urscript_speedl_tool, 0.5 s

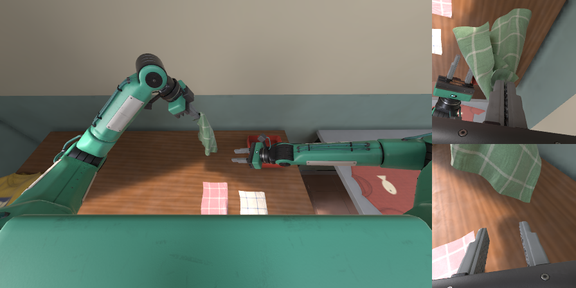R 93 584 349, -83 49 27, 32 2 95, 39. L -76 385 410, 44 88 17, -8 -15 98, 2. Base. Head 0 54. Camera 1538, 0 81 58, 100 0 0

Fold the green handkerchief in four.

speedl(in_tool([0.018, -0.007, 0.029, 0.07, 0.15, -0.07]), a=5) # right
rq_move(165) # right
speedl(in_tool([-0.002, -0.019, -0.067, -0.02, -0.09, 0.01]), a=5) # left
rq_move(252) # left
set_base([0.000, 0.000, 0.000])
set_head([0.00, 0.00])
